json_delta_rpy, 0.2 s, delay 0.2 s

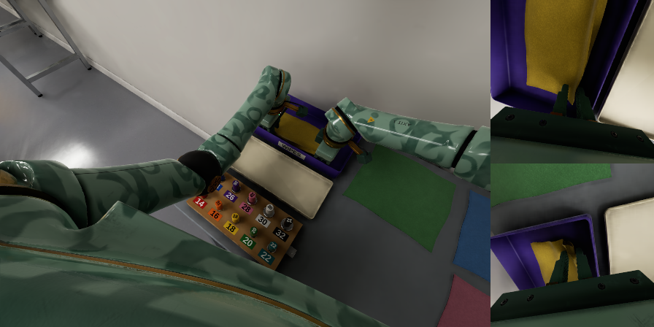R 550 -65 34, 22 -6 -97, -94 24 -23, 16. L 596 122 32, 22 -5 -98, -94 24 -22, 16. Base. Camera 122 27 578, 48 20 -86, 39 -92 0

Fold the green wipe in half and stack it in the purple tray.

{"right": {"position": {"x": -0.2, "y": -0.7, "z": 11.7}}, "left": {"position": {"x": -0.6, "y": -0.4, "z": 11.9}, "rotation": {"roll": -0.2, "pitch": 0.4, "yaw": 0.6}}}
